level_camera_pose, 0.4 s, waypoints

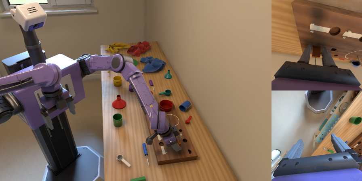R -302 571 559, 0 100 0, 63 0 78, 94. L 191 783 589, 49 87 8, -15 0 99, 39. Base. Camera 844, 0 61 79, 100 0 0
R425643390500600500563500578094 L548696397549587508485500599039 B500500500

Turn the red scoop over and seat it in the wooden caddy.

L548676398549587508483500599039
